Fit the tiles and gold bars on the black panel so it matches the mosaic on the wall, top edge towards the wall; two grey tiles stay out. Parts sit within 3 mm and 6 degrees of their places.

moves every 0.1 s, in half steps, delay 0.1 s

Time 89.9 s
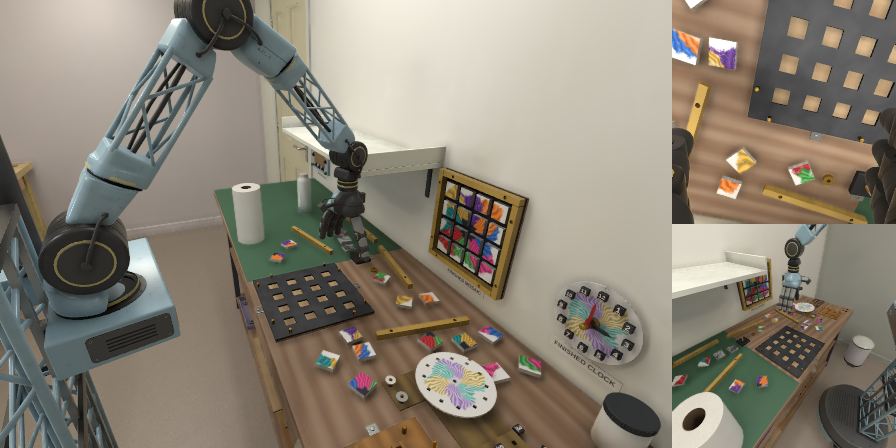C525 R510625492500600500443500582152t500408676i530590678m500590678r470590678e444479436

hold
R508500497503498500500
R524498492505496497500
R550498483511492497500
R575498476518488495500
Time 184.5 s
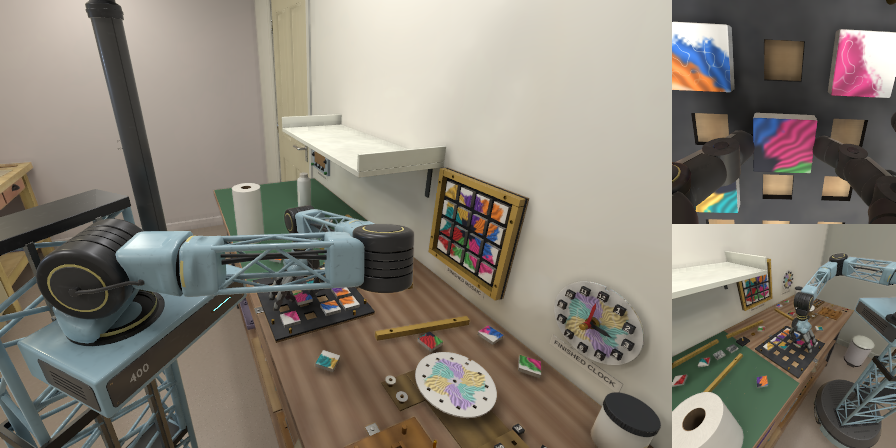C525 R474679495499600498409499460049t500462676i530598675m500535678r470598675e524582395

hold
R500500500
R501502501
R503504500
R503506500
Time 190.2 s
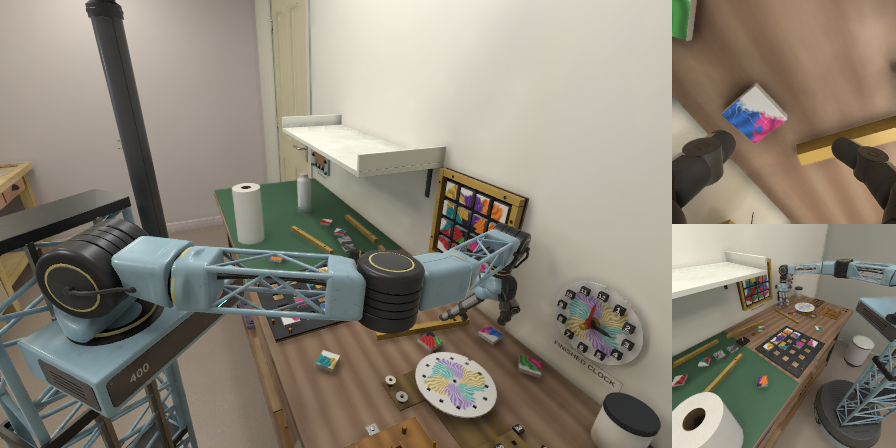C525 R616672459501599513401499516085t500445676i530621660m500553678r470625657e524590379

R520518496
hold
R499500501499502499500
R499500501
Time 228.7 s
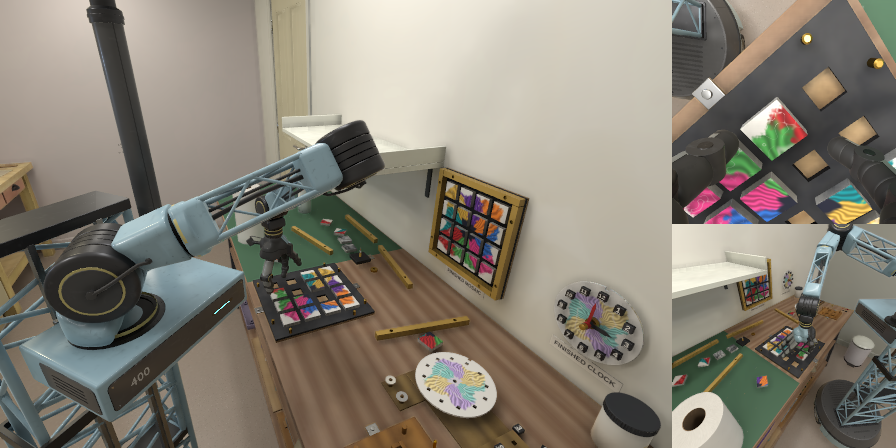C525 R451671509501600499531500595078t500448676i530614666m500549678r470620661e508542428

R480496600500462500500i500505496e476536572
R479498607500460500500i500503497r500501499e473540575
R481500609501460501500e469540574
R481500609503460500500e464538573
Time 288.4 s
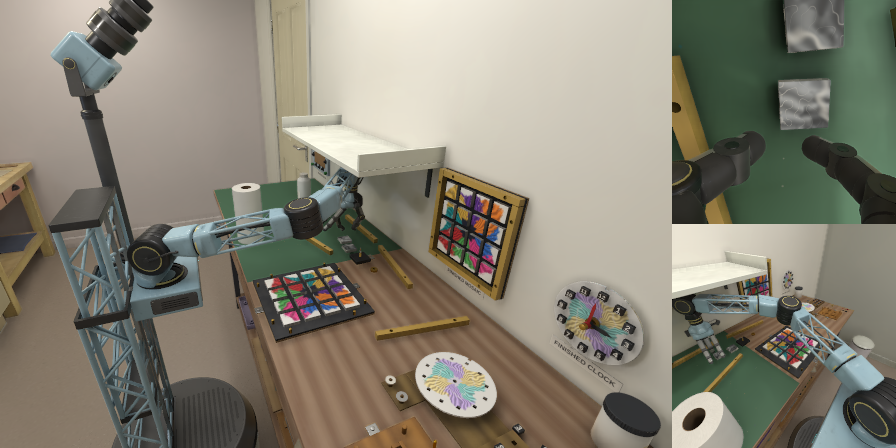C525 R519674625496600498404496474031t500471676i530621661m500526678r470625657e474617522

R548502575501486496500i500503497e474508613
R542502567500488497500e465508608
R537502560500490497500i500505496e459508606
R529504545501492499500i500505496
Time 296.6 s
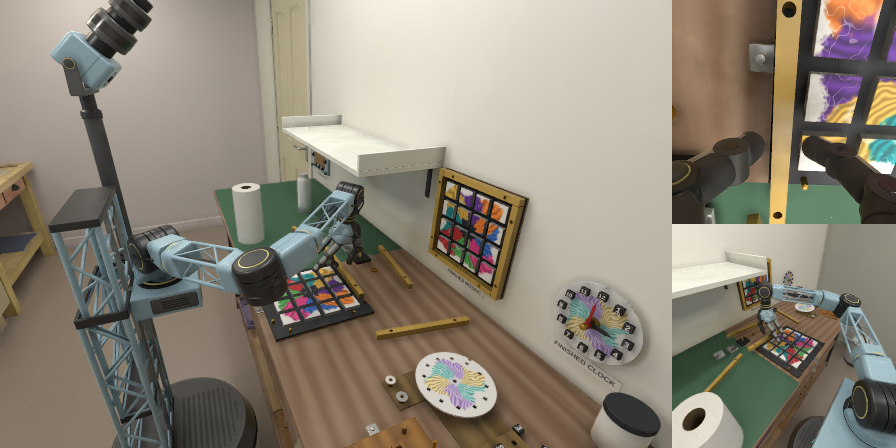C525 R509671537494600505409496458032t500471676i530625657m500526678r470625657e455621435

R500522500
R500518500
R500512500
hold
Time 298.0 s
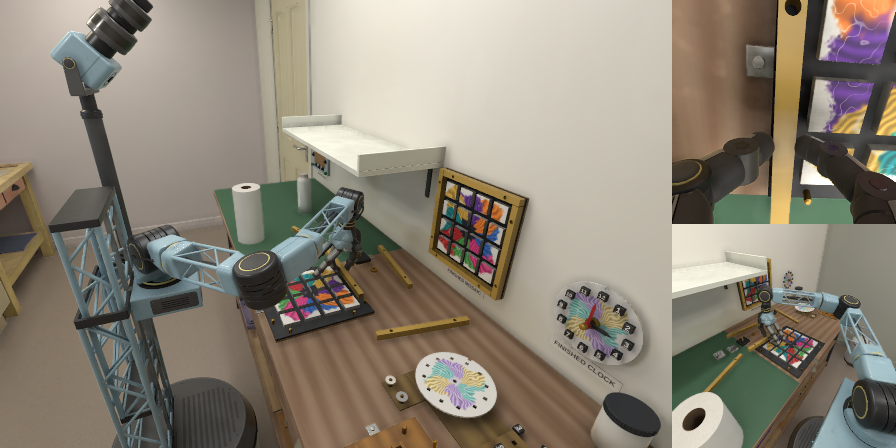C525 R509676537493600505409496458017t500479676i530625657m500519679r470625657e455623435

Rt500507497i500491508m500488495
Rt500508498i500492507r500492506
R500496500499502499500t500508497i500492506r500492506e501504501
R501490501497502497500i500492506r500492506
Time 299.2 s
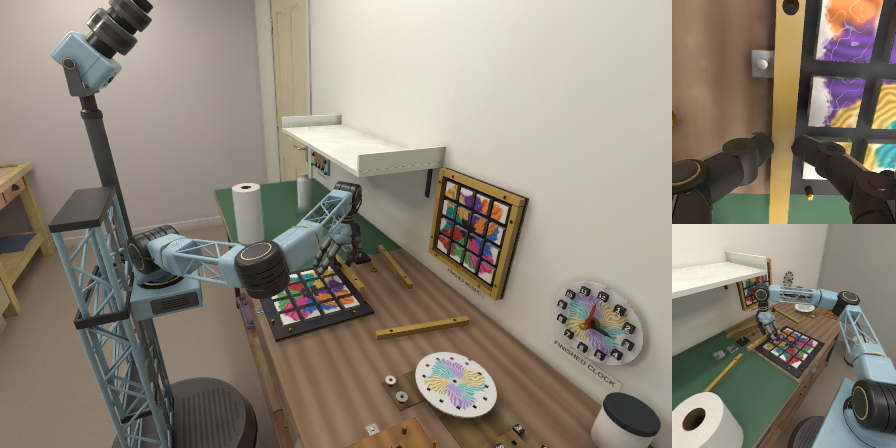C525 R510672538497600498409496459014t500479675i530606671m500517678r470598675e456618438

hold
R503500494
R507500480
R514498464e487508478
R519498452e483510471
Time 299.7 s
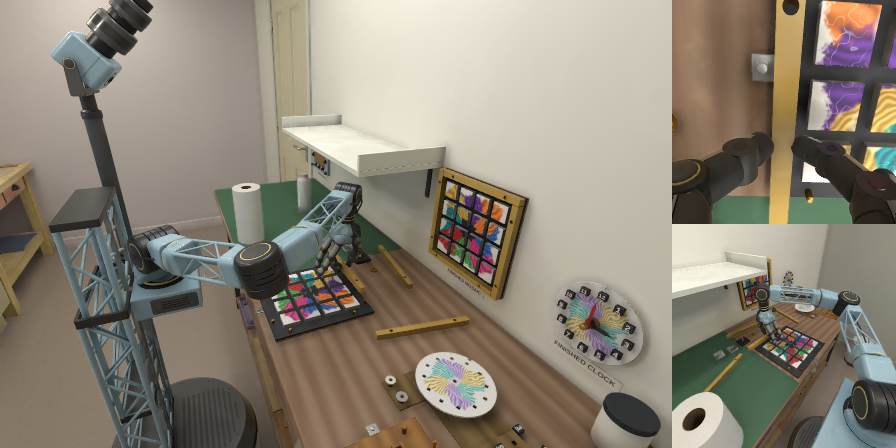C525 R510673536497600498409496459014t500479675i530607671m500517678r470595677e455617437

R523500448501500499500e480508469
R522502445e480504471
R519506455e485504478
R512510468e488510481
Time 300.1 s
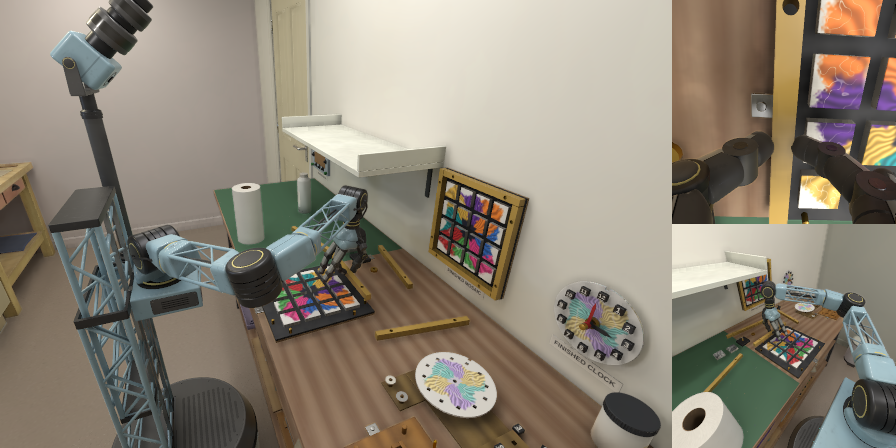C525 R515673525497600499409497459014t500479675i530607671m500517678r470594677e451619431

R508508483
hold
hold
hold
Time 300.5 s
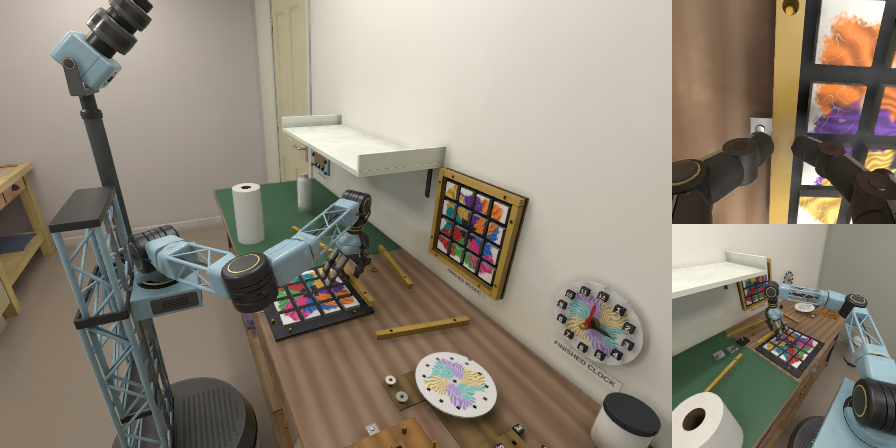C525 R517674520497600499409497459014t500479675i530607671m500517678r470594677e450621429

R499502499500500497500
R499504499501500496500
R499508499501500496500
R499512499
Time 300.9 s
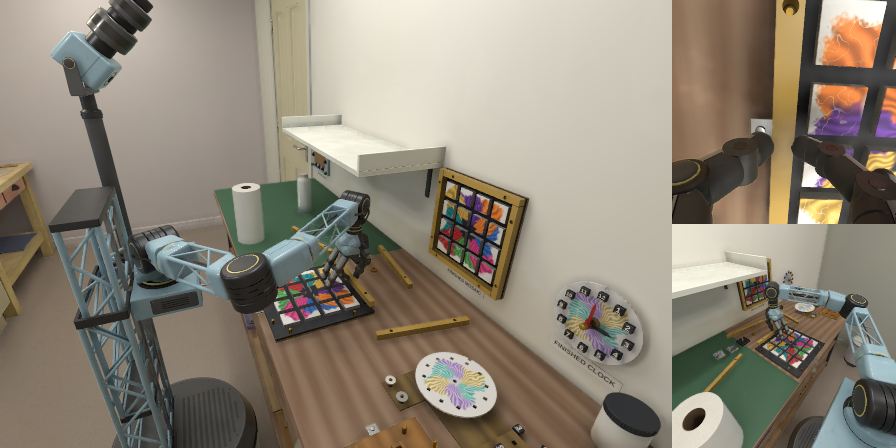C525 R517675520499600499409499459014t500479675i530607671m500517678r470594677e449621428

R500516500
R500516500
R500516500
R500514500
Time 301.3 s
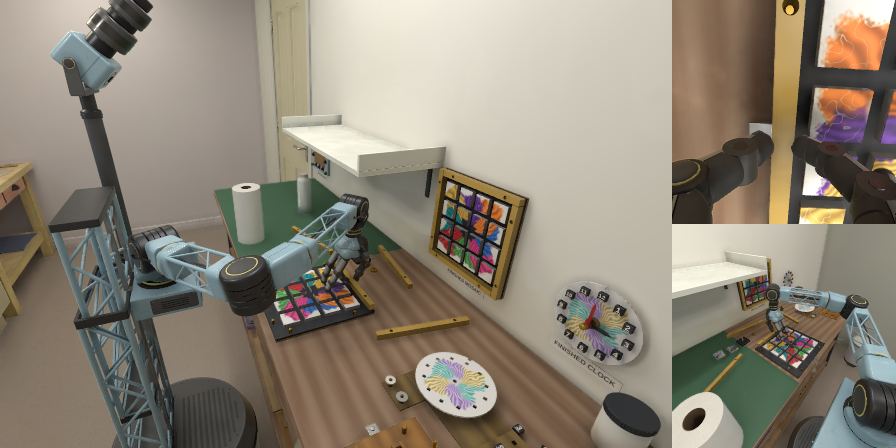C525 R516678520500600500409500459014t500479675i530607671m500517678r470594677e449622427

R499508501
hold
hold
R500500500
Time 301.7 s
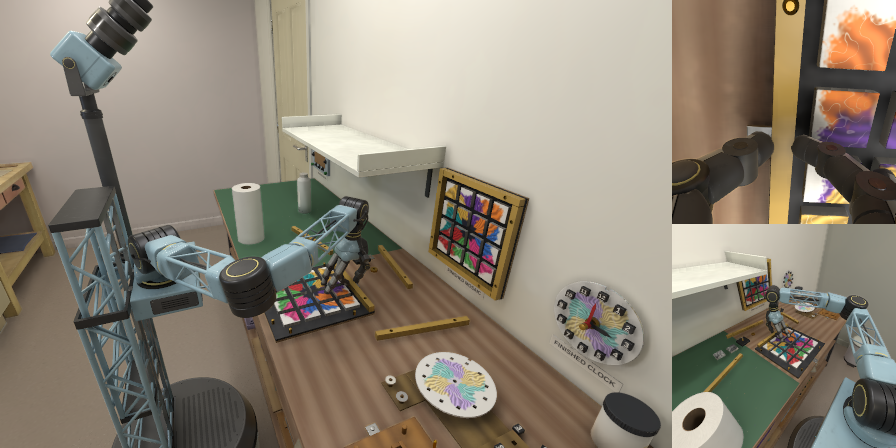C525 R516680520500600500409500459014t500479675i530607671m500517678r470595677e449623427

Rt500506498m500492498
Rt500502499i500501500m500497499
R500500500t500499500m500500499
Rm500500499
Rt500499500m500501500
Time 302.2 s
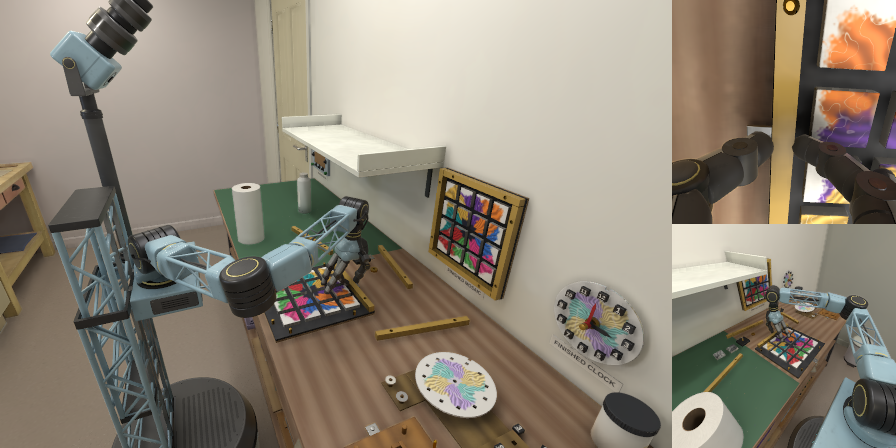C525 R516680520500600500409500459016t500478675i530606671m500518678r470595677e449623427

Rt500499500i500499501m500501500
Rt500497500i500500501m500502500
Ri500499501m500502500
Rt500499500
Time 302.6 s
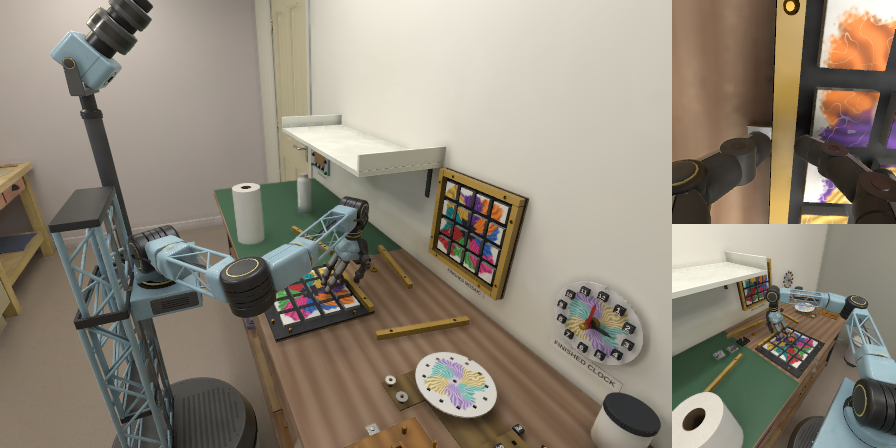C525 R516680520500600500409500459019t500477676i530607671m500519678r470595677e449623427

hold
R500498500t500501500
R500484500e499498499
R501470501e502492504
R509468508501502499500i500508495m500502500r500512493
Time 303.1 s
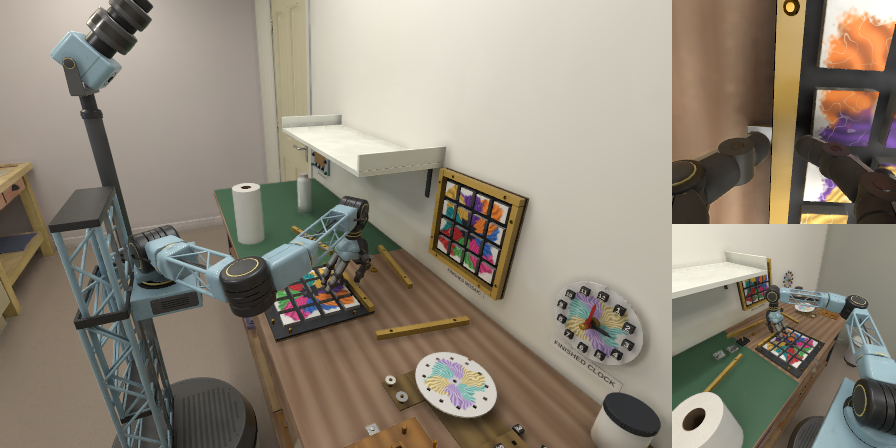C525 R516679520500600500409500459021t500476676i530606671m500520678r470595677e449622427

R521478519t500499500i500512491r500517491
R537488533499504501500i500509494r500520488
R554496548499506501500i500512490r500516489e545494564
R570500565499508501500r500513490e553502579
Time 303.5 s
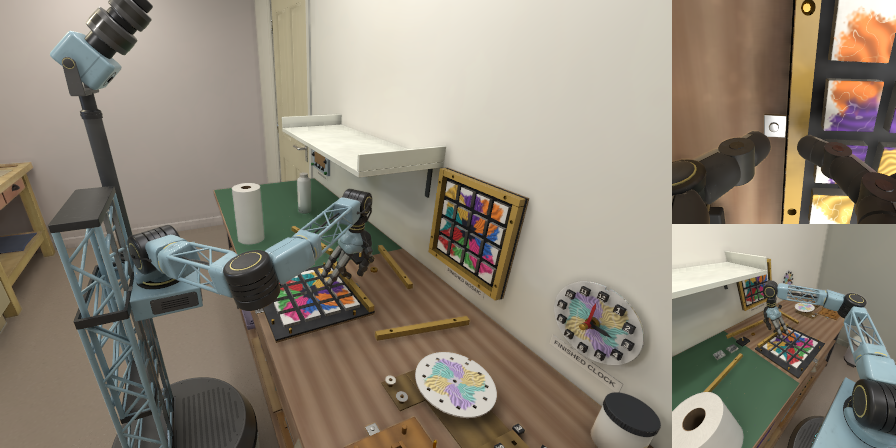C525 R521674524500600500408500461023t500476676i530614666m500522678r470610668e452620432

R582502573500508500500i500508493r500509492e559504596
R589500580500508500500r500506495e558500609
R589500580500508500500e552500610
R589500580500510500500e546502616
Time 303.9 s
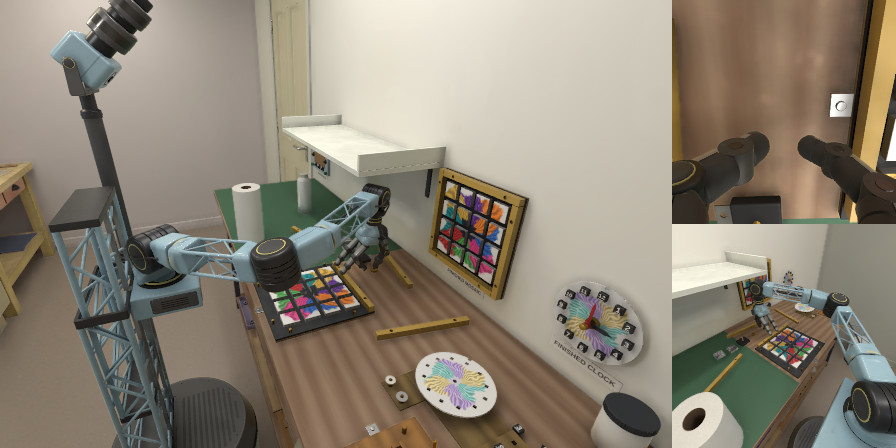C525 R537674538498600500406498466024t500475676i530623658m500522678r470623658e464620452

R586500577499510499500i500501499e541500622
R576502571499508499500e530502613
R564502557499506499500e521500599
R546504538500504497500e515500573
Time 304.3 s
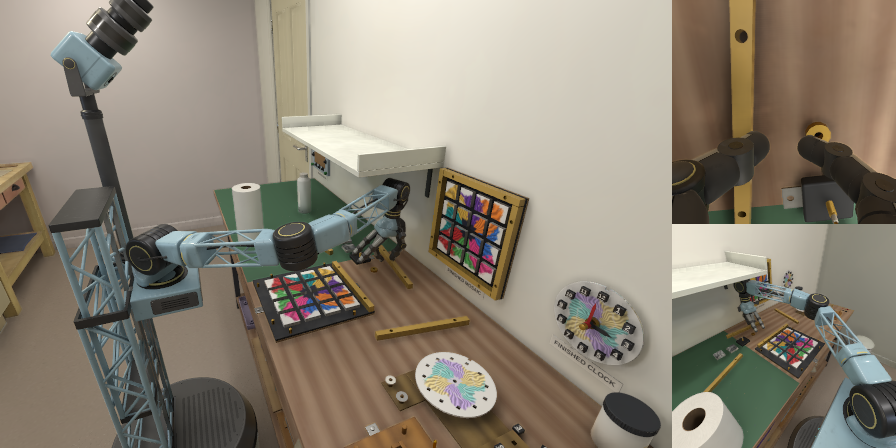C525 R555674554496600499404496472024t500475676i530624657m500522678r470624657e473620478

R530508524e508504542
R515506511500502497500
hold
hold
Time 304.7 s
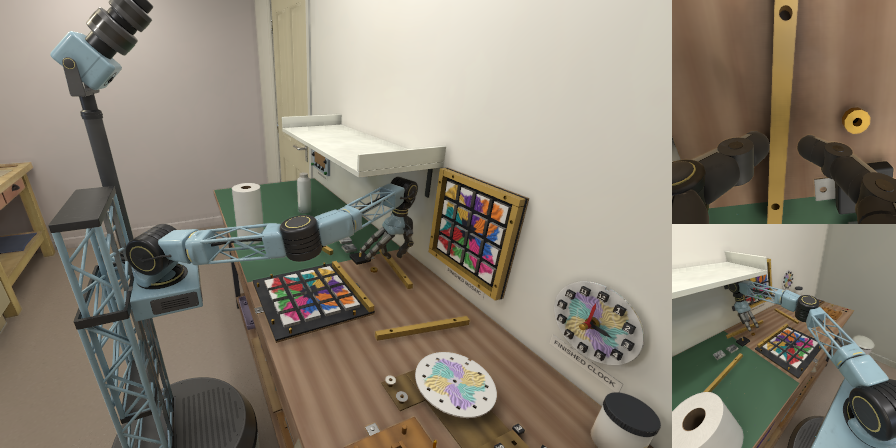C525 R562675560496600499403496474024t500475676i530625657m500522678r470624657e475621490

hold
R500512500t500496500m500504500
R503526500
R503534500t500497500
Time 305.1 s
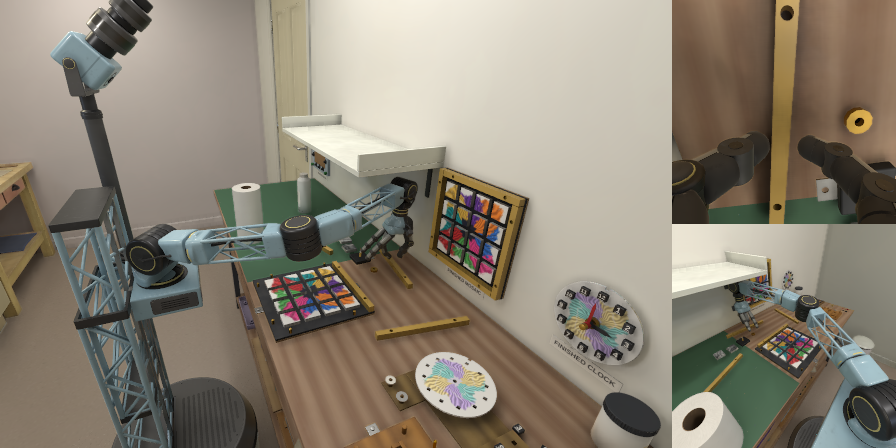C525 R562675560496600499403496475025t500475676i530625657m500523678r470624657e475621489

R500534500
R500528500
R500520500
R500510500
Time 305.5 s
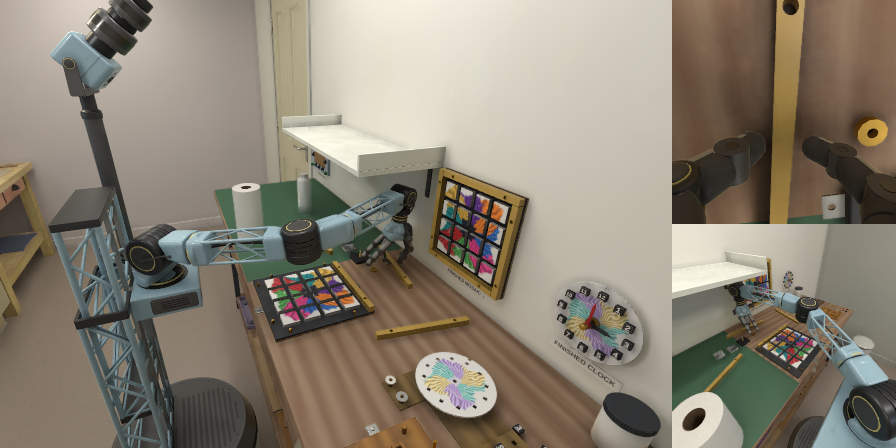C525 R563682560496600499403496475031t500472676i530625657m500526678r470624657e475624489

hold
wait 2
Rt500501500m500499500
Rt500505500m500495500
Rt500508500m500492500
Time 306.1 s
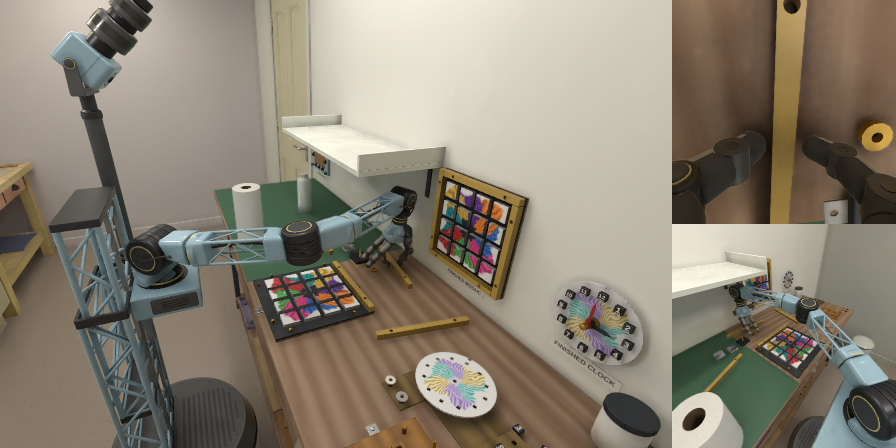C525 R563684560496600499403496475031t500472676i530625657m500526678r470624657e475625488

hold
Rt500503499i500498502m500495498r500499501
Rt500501500i500501500m500499500r500501500
Rt500501500m500499500
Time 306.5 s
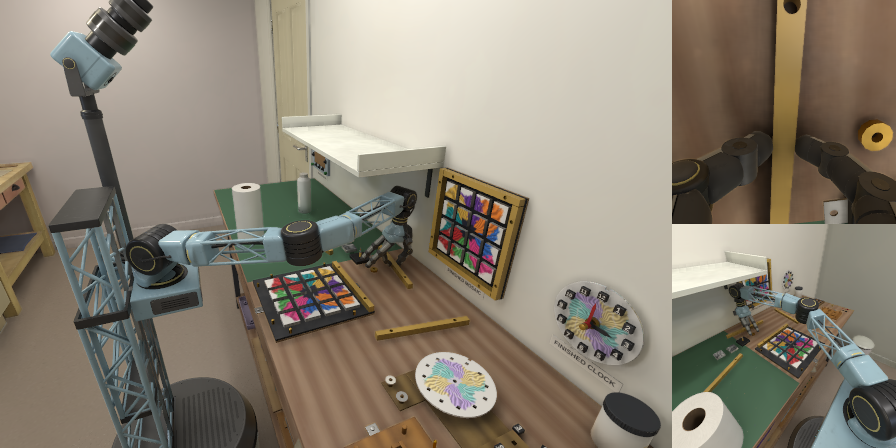C525 R563684560496600499403496475018t500478676i530624657m500519678r470624657e475625488

Rt500504499i500498502m500495499r500498502
Rt500507498i500494505m500490497r500494505
Rt500508498i500490508m500488496r500490508
R500496500e501506501
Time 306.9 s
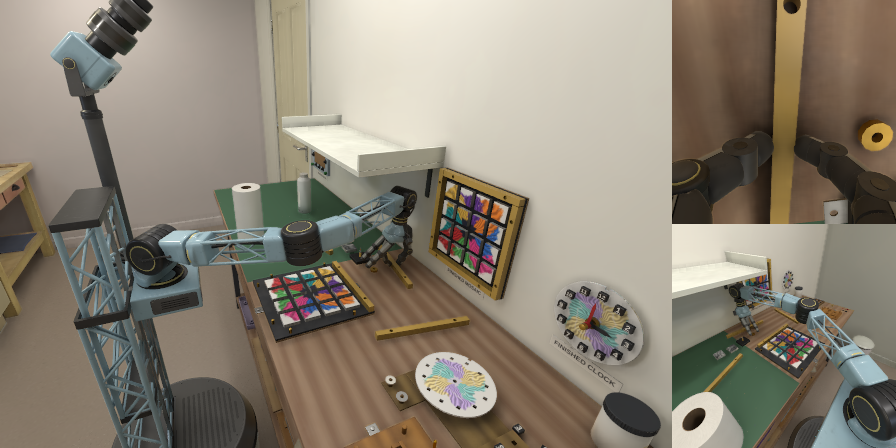C525 R563684560496600499403496475016t500479676i530622659m500518678r470622659e475625488

R500482500i500492506r500492506
R500468497i500492505r500492505
R494454486500504500500t500507497i500492505r500492505
R490450472500510500500i500492505r500492505
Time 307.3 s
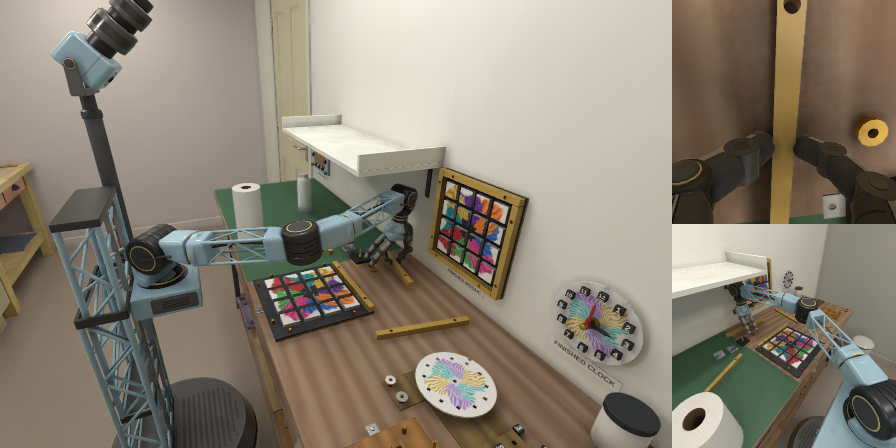C525 R563680560496600499403496475015t500480676i530612667m500518678r470612667e475624489

R483454447500518500500i500492505r500492505e487480445
R475464426500526500500i500492505r500492505e481488419
R465480401500536500500i500493504r500493504e473488395
R458490388501540501500e464492382
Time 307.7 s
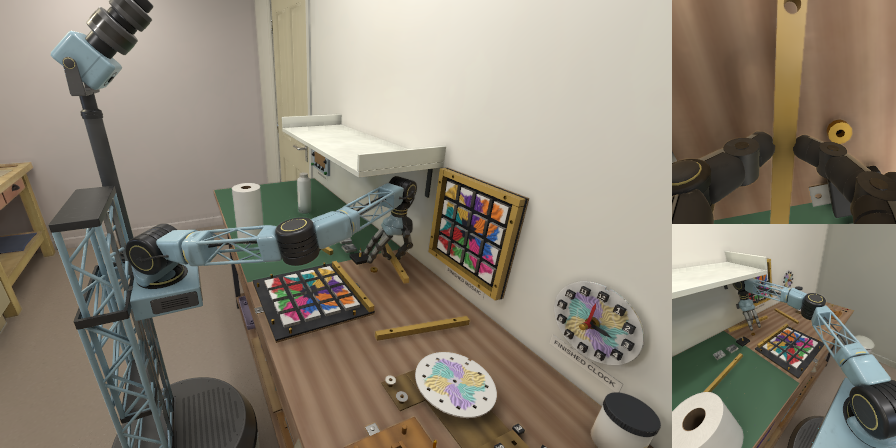C525 R559671550497600500401497487015t500480675i530602673m500518678r470602673e473619478

R452496382500542503500e455494379
R448498384500544503500e450496382
R441498389500544503500e443500384
R437498393500542503500e439498392
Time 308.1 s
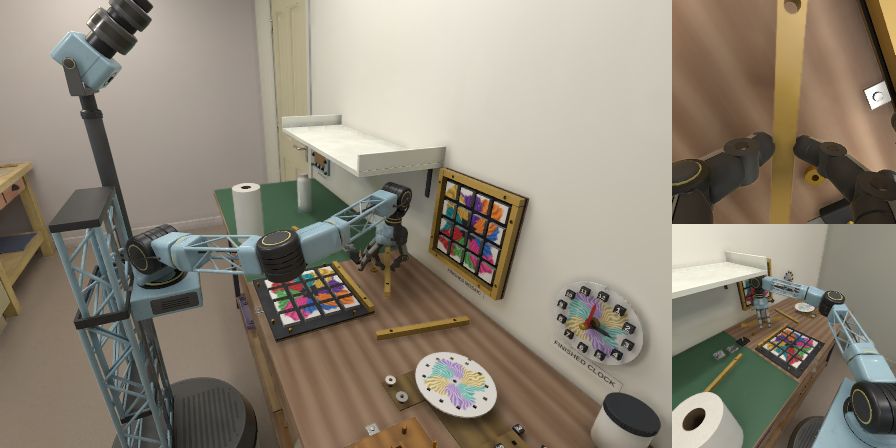C525 R550670526498600501402498518015t500480675i530598675m500518678r470598675e463617452

R433500397500542503500e432494396
R428500401500544503500e426492399
R421498405500544503500e421494402
R414498410500542503500e416490408
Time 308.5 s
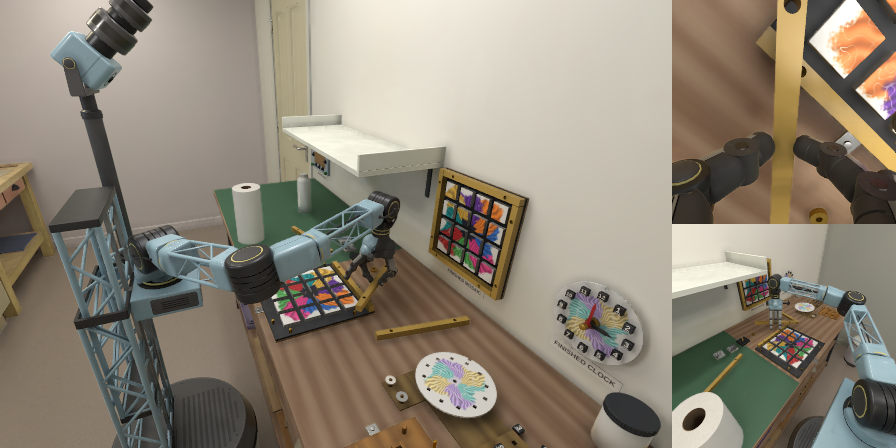C525 R535670505498600502412497548015t500480675i530598675m500518678r470598675e449616429

R410500414500542503500e410494412
R405500418501544501500e403492416
R401500422501544501500e398488422
R400500426500542503500e397490429
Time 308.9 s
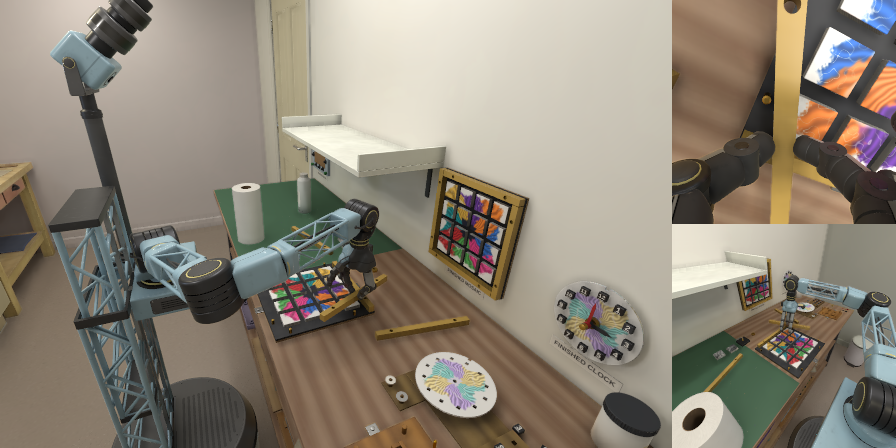C525 R517670486499600503431498573015t500480675i530598675m500518678r470598675e430615410

R410502436500536503500e403492440
R425508446502530504500e418498454
R444516463502522504500e440502468
R465520479500514503500e465510479
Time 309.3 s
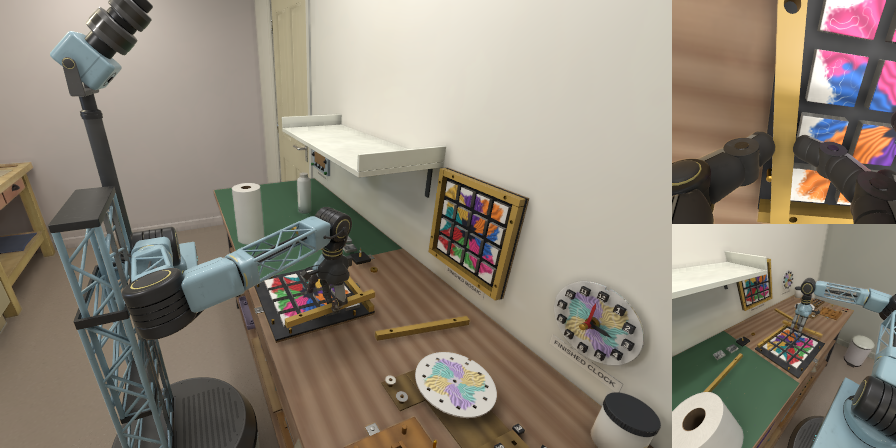C525 R498671472500600503453497588015t500480675i530598675m500518678r470598675e409613397

R484514491e482504490
R496506496e499502499
hold
hold
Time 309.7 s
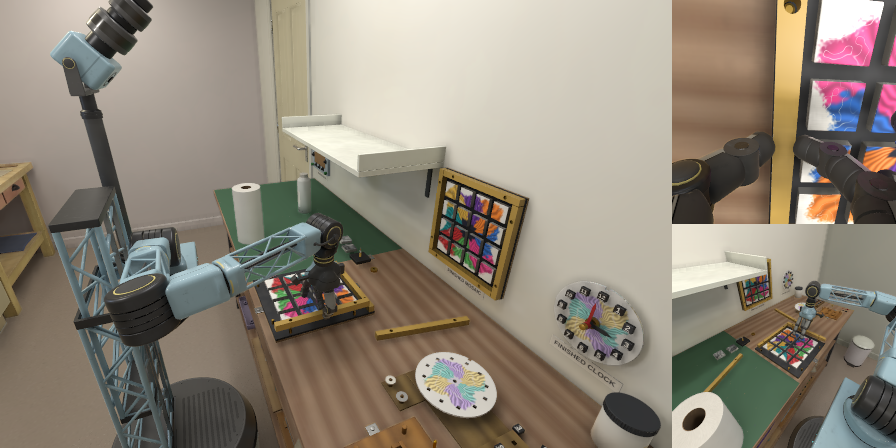C525 R493674469499600503459497591015t500480675i530598675m500518678r470598675e404614394

R499500499501502499500
R497504500503502500500
R497510497503500500500
R499514499
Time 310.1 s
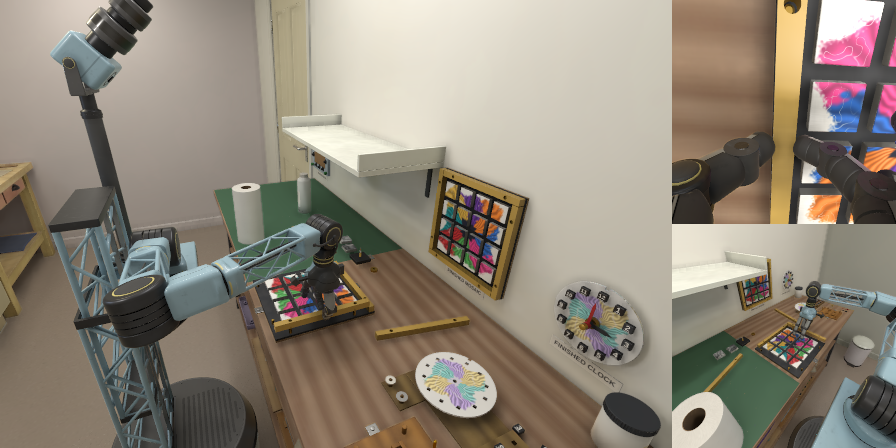C525 R493674469499600504460496591015t500480675i530598675m500518678r470598675e403615394

R499518499
R499520501
R501520501
R501516501
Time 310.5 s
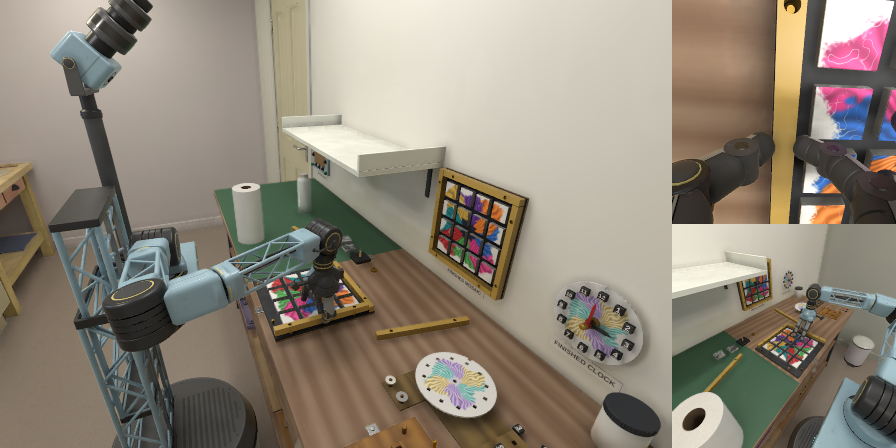C525 R492678469499600505460495591015t500480675i530598675m500518678r470598675e403616393

R500510500
hold
hold
hold
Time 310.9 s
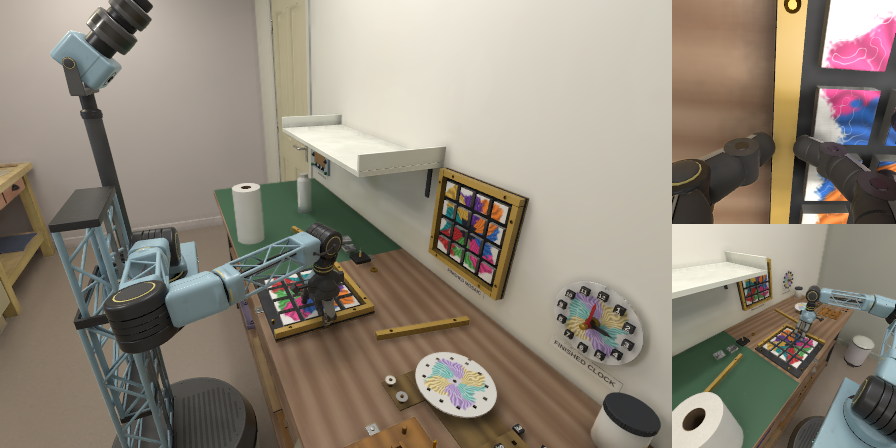C525 R493680469499600505459495591014t500480675i530598675m500518678r470598675e403617393

Rt500505498i500499500m500491497r500499500
Rt500502499m500497499
Rt500499500i500501500m500501500r500501500
Ri500501500r500501500
Rt500499500m500501500
Rt500499500m500501500
Rt500497500m500502500
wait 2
Rt500499500
R499498501t500501500
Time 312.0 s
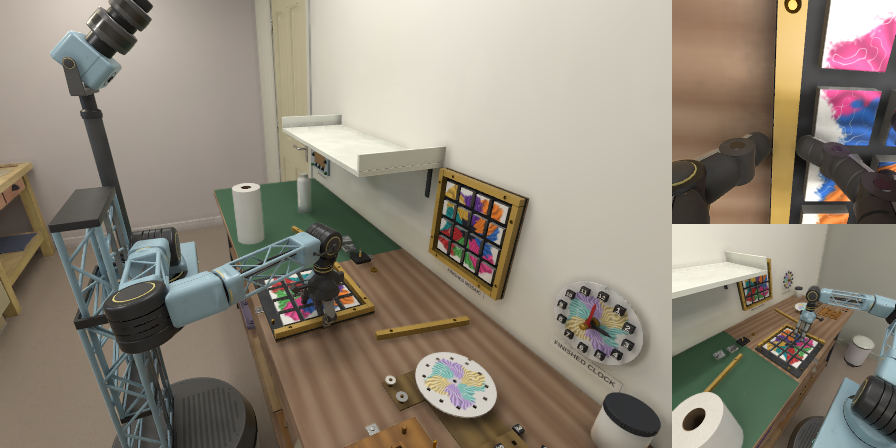C525 R493680469499600505459495591021t500476675i530598675m500521678r470598675e403617393

R499484501t500501500e499500499
R501468501m500502500e497490500
R514458499500502500500t500499500i500511494r500511494e507484507
R530456500i500518488r500518488
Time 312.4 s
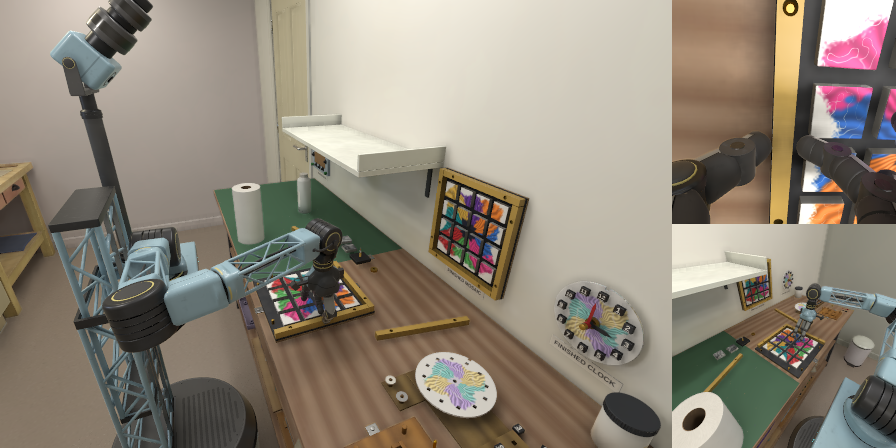C525 R493676469500600505460495591022t500477675i530599675m500522678r470599675e403617393

R555468498500504500500i500518488r500518488
R578482497500504500500i500515489r500515489e556492531
R602494497500506500500i500510492r500510492e572500540
R620500498499508499500i500507494r500507494e584502551
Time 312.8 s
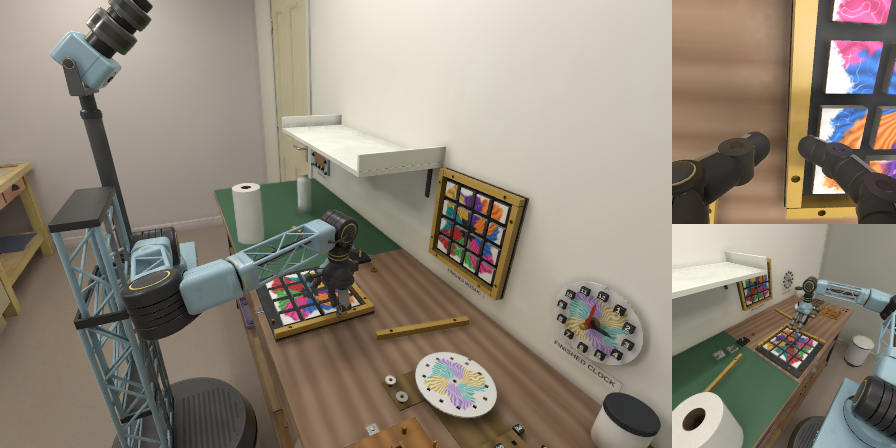C525 R506670468499600505462495592024t500476675i530619662m500523678r470619662e410613398

R627502496497508500500e590504559
R629500497497508500500e591506566
R629502497497508497500e587504570
R627502496497508497500e585504576
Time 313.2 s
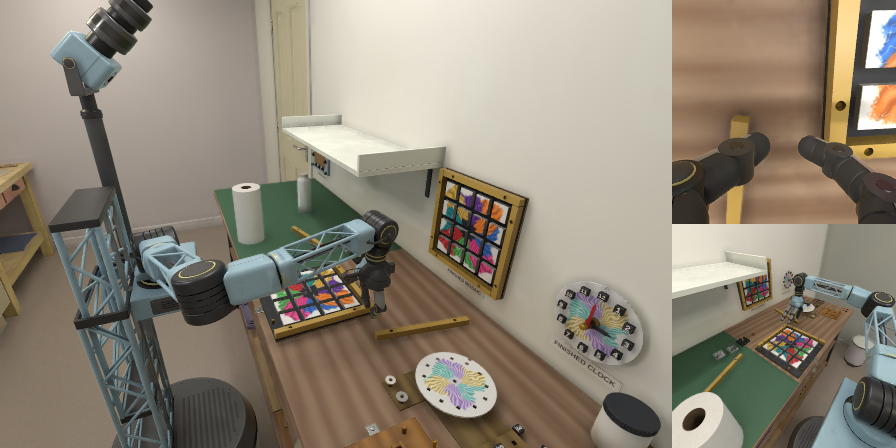C525 R533670468498600505468495594024t500476675i530624658m500523678r470624658e429614410

R622502496497508497500e581504580
R619502496497508497500e578508586
R607508497497508497500e573512587
R596516497497506497500e566516586
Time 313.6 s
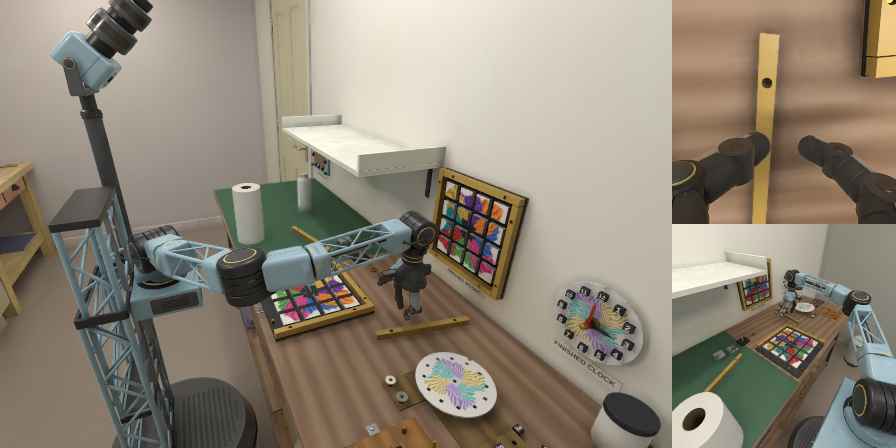C525 R558670467498600505473495596024t500476675i530624657m500523678r470624657e447616427

R569522498497504497500
R545526497
R524516497498502496500
hold
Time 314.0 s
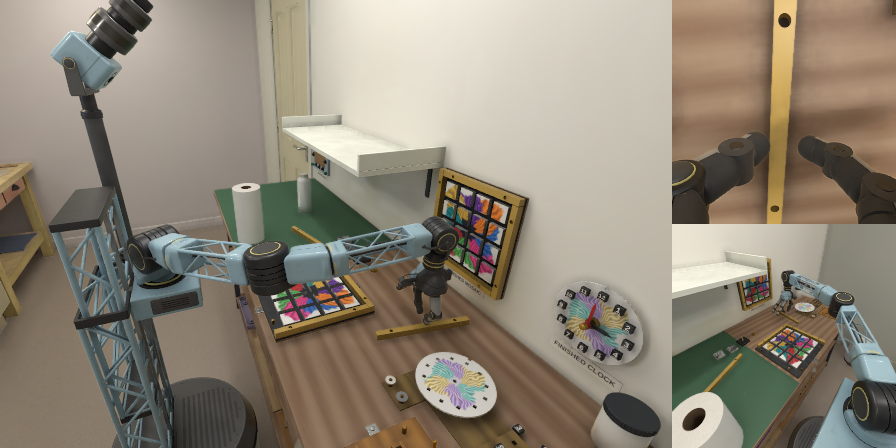C525 R571674466498600504476496597024t500476675i530624657m500523678r470624657e459619443

hold
R500500500499500499500
R500502500t500498500m500502500
R500510500t500496500m500504500
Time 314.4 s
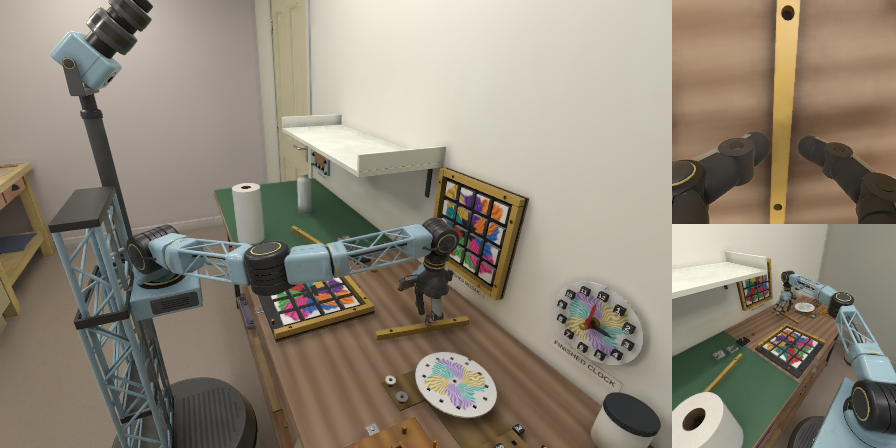C525 R572675466499600503476496597024t500476675i530624657m500523678r470624657e459619443

R499522499
R500532500
R500534500
R500528500
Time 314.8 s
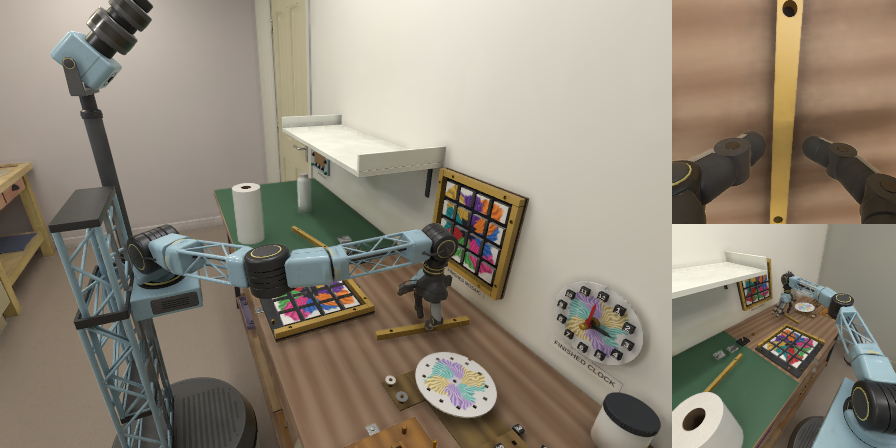C525 R572680466499600503476497597031t500472676i530624657m500526678r470624657e459621442

R499520499
R499510499e503512497
hold
hold
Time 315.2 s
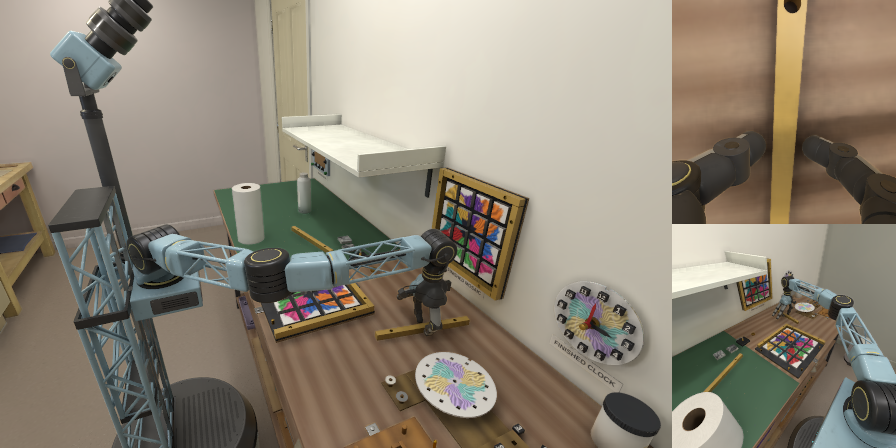C525 R572684466499600503476497597032t500472676i530624657m500527678r470624657e459623441

hold
Rt500502500m500498500
Rt500506500m500494500
Rt500509500m500491500
Rt500501500m500499500
R500500500t500503499i500498502m500495498r500498502
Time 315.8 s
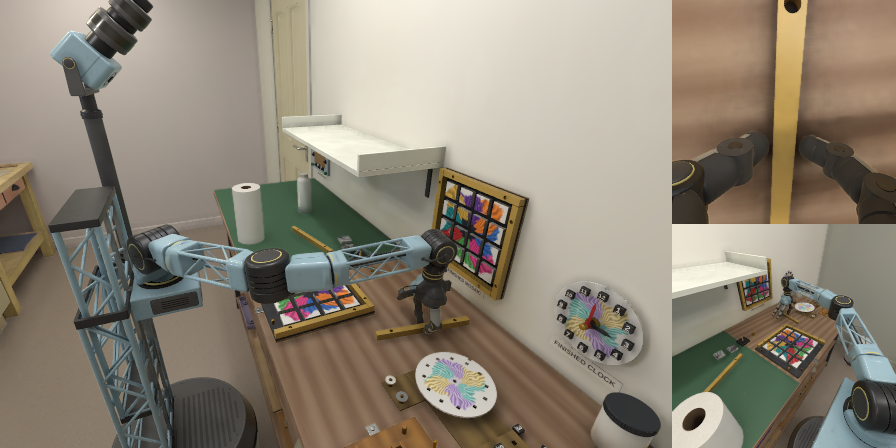C525 R572684466499600503476497597023t500476676i530624657m500522678r470624657e459624441

Rt500501500i500501499m500498500r500501499
Rt500504500m500496500
Rm500502501
Rt500500499i500501499m500499500r500501499
